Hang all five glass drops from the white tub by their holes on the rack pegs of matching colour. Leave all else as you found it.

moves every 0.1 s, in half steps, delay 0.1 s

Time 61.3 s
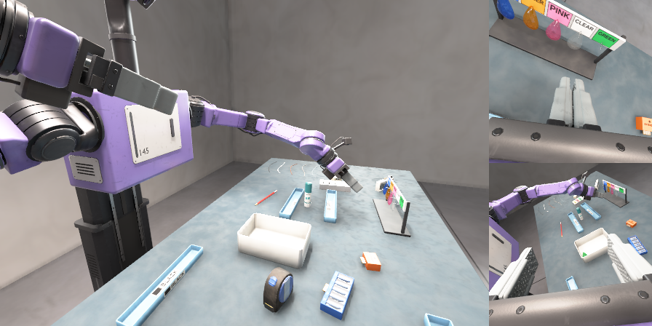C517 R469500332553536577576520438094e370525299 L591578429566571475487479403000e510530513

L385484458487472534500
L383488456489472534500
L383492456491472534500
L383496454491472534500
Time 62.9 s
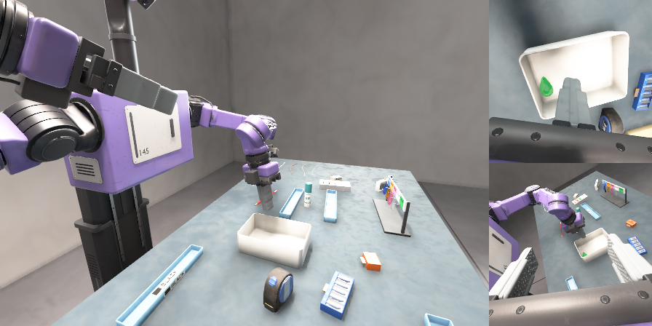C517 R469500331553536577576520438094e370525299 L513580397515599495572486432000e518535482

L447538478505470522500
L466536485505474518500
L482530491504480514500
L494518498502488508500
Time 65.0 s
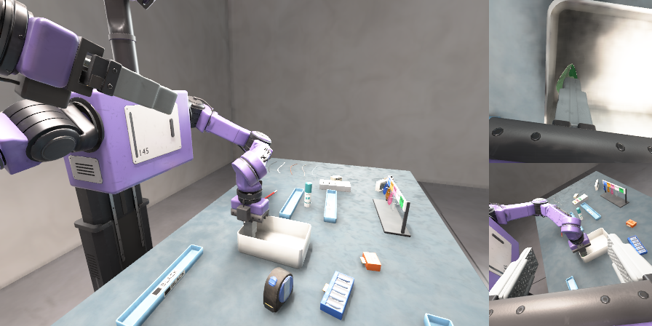C517 R469500332553536577576520438094e370525299 L504602393500600500588500452000e513549476

L526504489
L524504491
L518504495
L508502498
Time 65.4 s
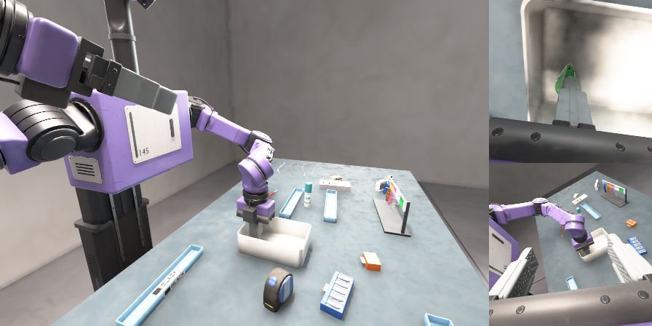C517 R469500332553536577576520438094e370525299 L508602391500600500588500452000e513548475

L502498500
L498492500496500502536
L494488496482500509500e487524532
L490488492463500521500
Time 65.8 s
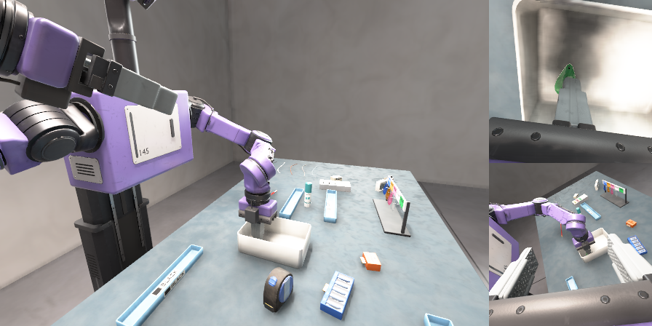C517 R470500331553536577576520438094e370525299 L508602391499600499588500452015e513549476

L486492490451500528500
L488492492449498528500
L494494494463498519500
L498496496480498509500
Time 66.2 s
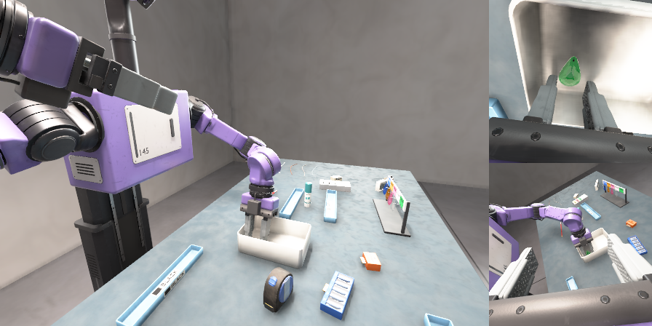C517 R469500332553536577576520438094e370525299 L506600389484595472588501452036e506558489

hold
hold
hold
L498514502500504500500
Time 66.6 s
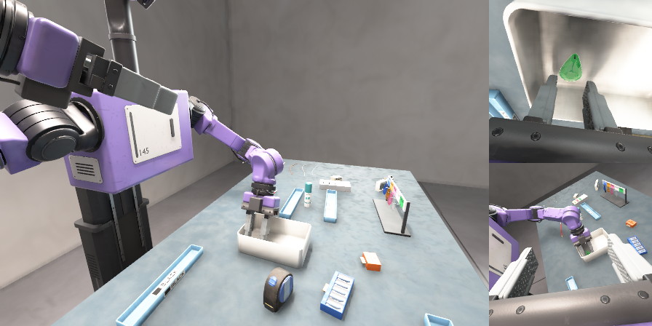C517 R469500331553536577576520438094e370525299 L506599389482593467588500453036e505559490

L496526502500508500500
L494530500
L498520498
L500510500
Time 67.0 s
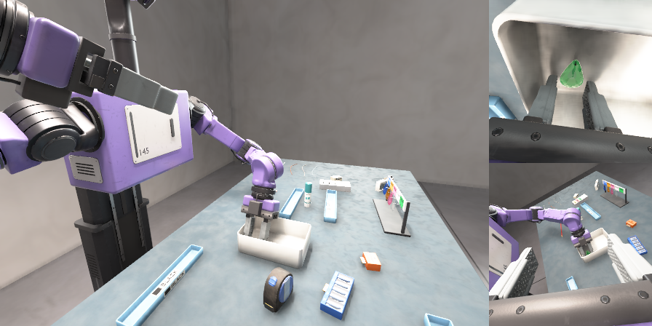C517 R469500332553536577576520438094e370525299 L506603389481593467586500449036e505560490

hold
hold
hold
L500502502500500500492
hold
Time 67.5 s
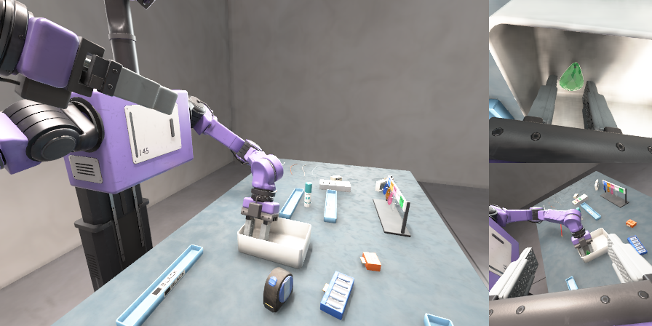C517 R469500331553536577576520438094e370525299 L506604389481593467586500449029e504560490

L500504502502500500492
hold
L500502500500500500492
L500502500500500500500
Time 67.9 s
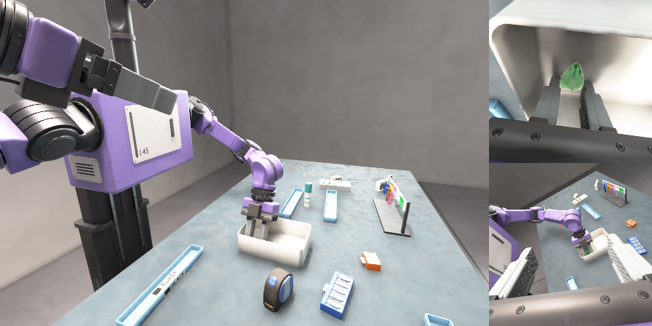C517 R469500332553536577576520438094e370525299 L506604389481593467586500449029e505560490

L500488500
L500460500
L500426500
L502398500
L516392505498504496500
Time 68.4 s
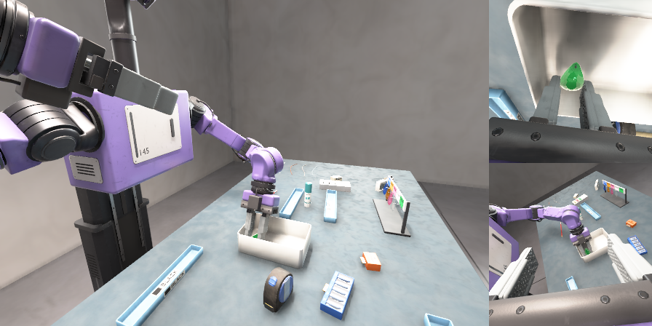C517 R469500331553536577576520438094e370525299 L506594389481593468586500450028e507556489

L542398513496510488500
L573420524495518476500
L599444531493526464500
L613466536496534454500
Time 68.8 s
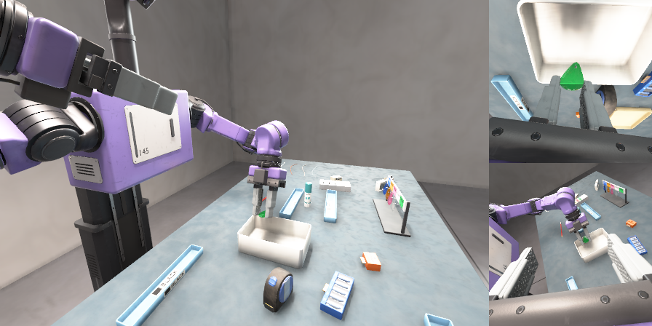C517 R469500331553536577576520438094e370525299 L516578392490594466581488442028e512546492

L619480538496538448500
L623488538498538446500e501470538
L623494538500538446500e497478538
L625498538504538444500e497480532
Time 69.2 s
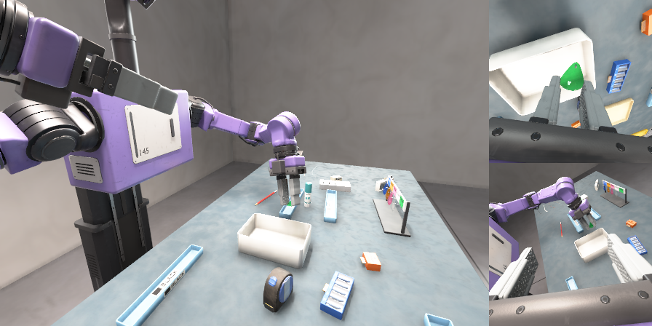C517 R469500331553536577576520438094e370525299 L537575399511593465557465426028e513540499

L625502538508536444500e497482530
L625506536510536444500e495488524
L623508534512536444500
L623512534516534444500
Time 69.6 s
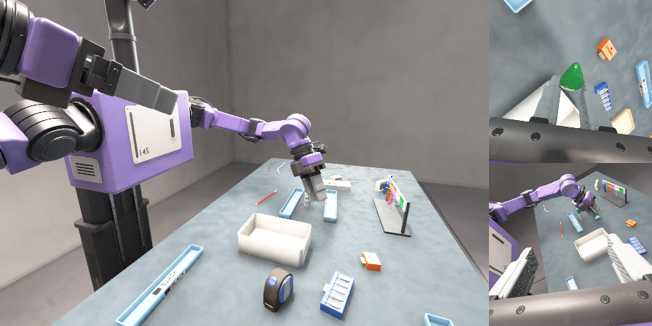C517 R469500331553536577576520438094e370525299 L559576405533587465525456414028e512538503

L623516534520532443500
L625518534522532443500
L623524532524530445500
L621530530526528445500
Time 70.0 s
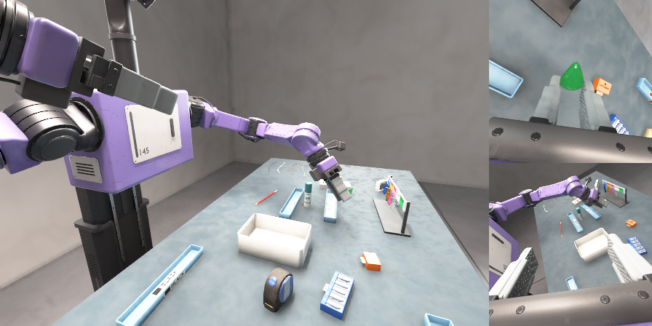C517 R469500331553536577576520438094e370525299 L581579412554577467493465407028e512537504

L619536526530526445500
L609544522532524447500e501526472
L598548513532522451500e501532462
L578550507527518459500
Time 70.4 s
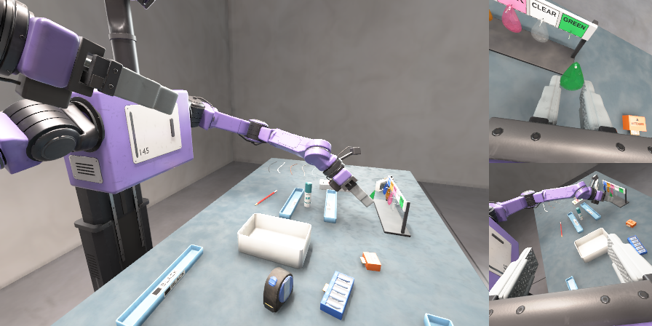C517 R469500332553536577576520438094e370525299 L601586416572563470471488405028e513541500

L560546498521512469500
L542536493513506480500
L528522491506502490500
L518510491
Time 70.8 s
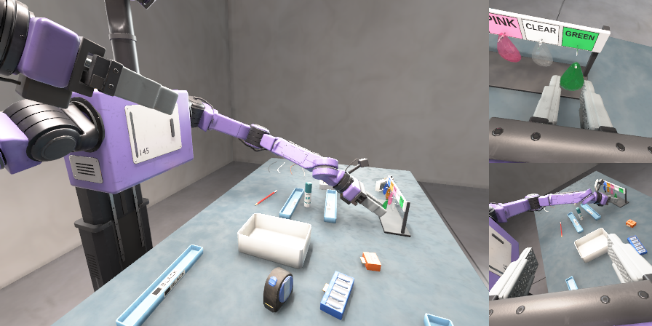C517 R469500331553536577576520438094e370525299 L610593415579555472465503406028e513544493

L510504492
hold
hold
hold
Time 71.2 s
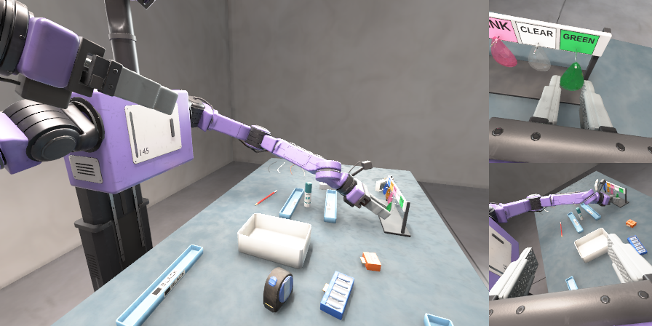C517 R469500332553536577576520438094e370525299 L612593415579555472465503406028e514544491

L502500500
L504500498
L506500498
L506500496
L508500496
L508500496
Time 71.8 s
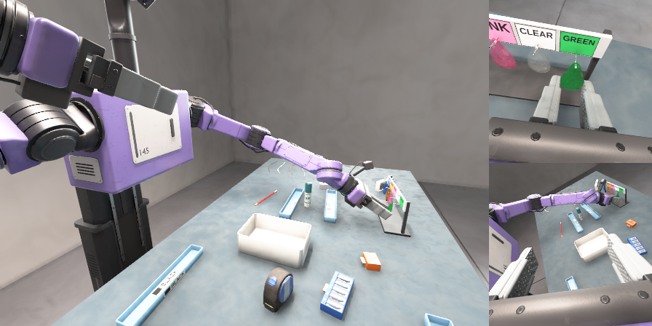C517 R469500331553536577576520438094e370525299 L613593414579555472465503406028e514544489

L508500498
L508500498
hold
hold
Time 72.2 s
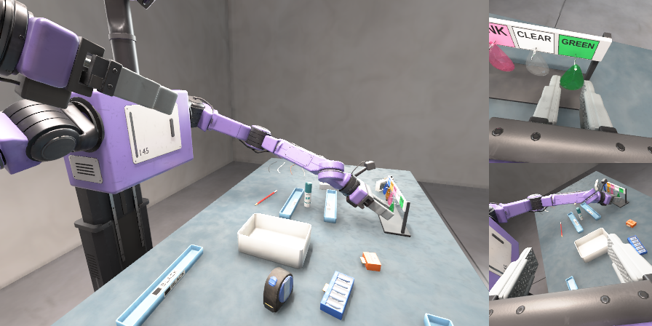C517 R469500332553536577576520438094e370525299 L614593414579555472465503406028e514544488

hold
L500500500
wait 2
L494500502
L490498504
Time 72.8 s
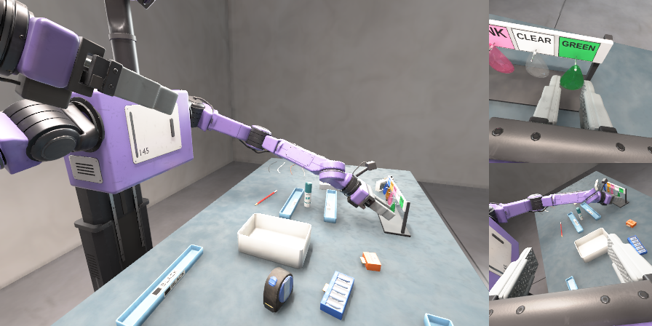C517 R469500331553536577576520438094e370525299 L614593414579555472465503406028e514544488

L486498506
L488498506
L492498506
L496498502
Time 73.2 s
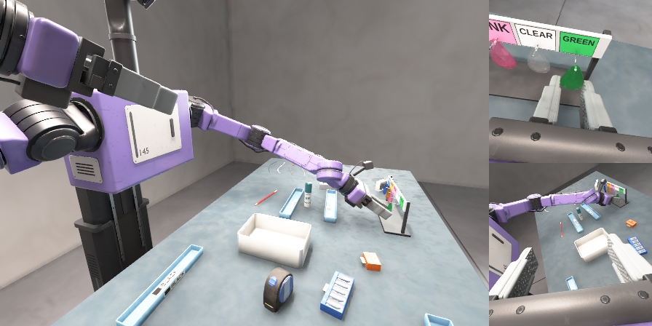C517 R469500332553536577576520438094e370525299 L612593415579555472465503406028e514544490

hold
hold
L500500500502502506500
L498500502506502514500
L498500502507502520500
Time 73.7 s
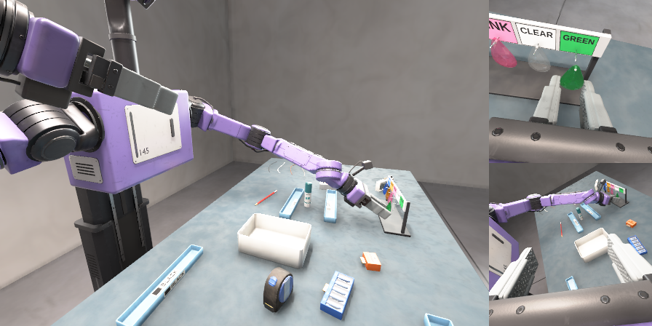C517 R469500332553536577576520438094e370525299 L612593415578556472465503407028e514543490

L496500500507502520500
L498500498504502514500
L502500498
hold
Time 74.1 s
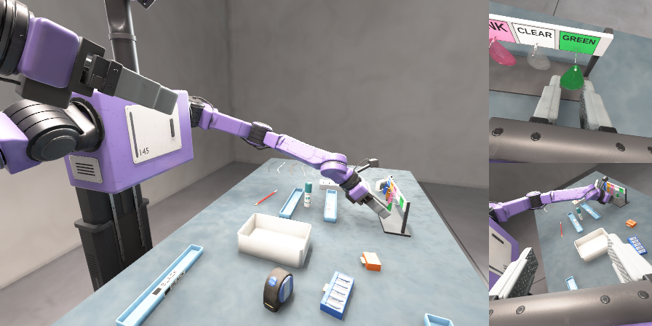C517 R469500331553536577576520438094e370525299 L612593414571565474463502407028e516540488

hold
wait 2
L502500500
L504500500
L506500500
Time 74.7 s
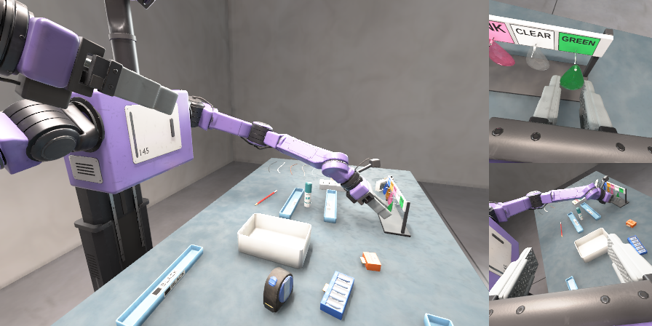C517 R469500331553536577576520438094e370525299 L612593414571566474463502407028e516540488

L508500498
L508500496
L508502496
hold
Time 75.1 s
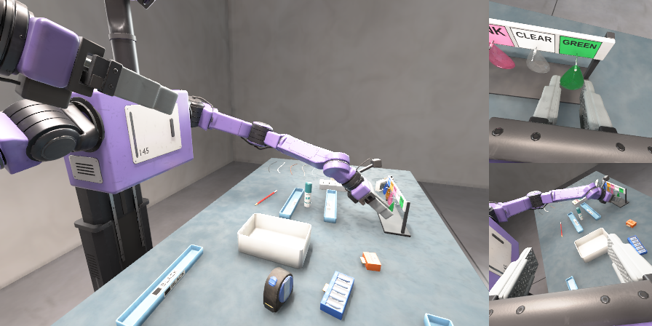C517 R469500332553536577576520438094e370525299 L614593414571566473463502407028e516540486

hold
hold
L504500498500500500505
L508502498
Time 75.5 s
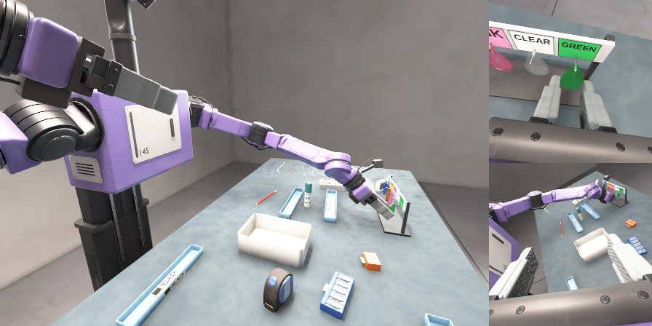C517 R469500332553536577576520438094e370525299 L614593414571565473463502407028e516540486

L510502496
L508502496500500500510
L504500498500500500506
hold
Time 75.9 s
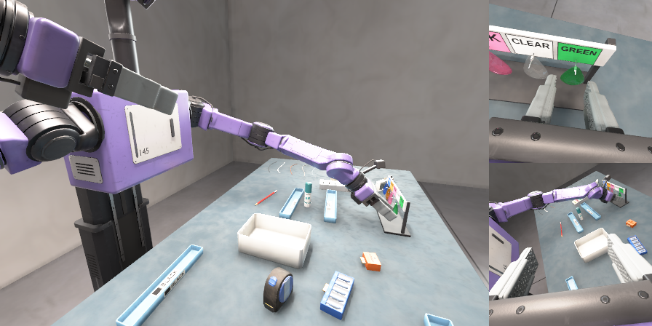C517 R470500331553536577576520438094e370525299 L616594413571566473463502407034e516540484

hold
L498500502
L482496507
L461490515500500500535
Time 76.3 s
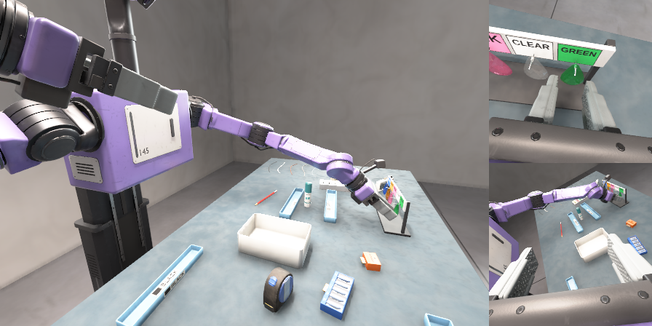C517 R469500331553536577576520438094e370525299 L615593414571565473463502407034e516540485

L445470520500498502500
L439450524
L441432522
L445428520500498502500e490472562
